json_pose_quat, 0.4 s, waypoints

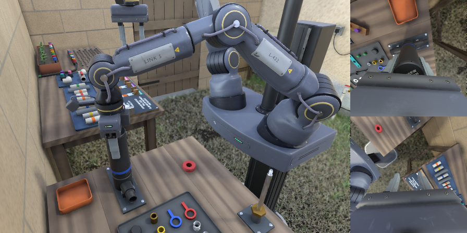R 444 -234 381, 0 0 -100, 87 -49 0, 50. L 598 -7 161, 0 0 -100, -38 -93 0, 57. Base. Camera 694 496 556, -42 -74 -52, -87 49 0
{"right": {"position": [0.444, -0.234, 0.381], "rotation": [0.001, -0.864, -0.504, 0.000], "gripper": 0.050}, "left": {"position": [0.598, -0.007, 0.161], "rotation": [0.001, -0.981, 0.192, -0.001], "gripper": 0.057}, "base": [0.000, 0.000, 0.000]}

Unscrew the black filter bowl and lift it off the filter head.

{"right": {"position": [0.444, -0.233, 0.381]}, "left": {"position": [0.598, -0.006, 0.236], "rotation": [0.000, -0.981, 0.192, -0.001], "gripper": 0.047}}
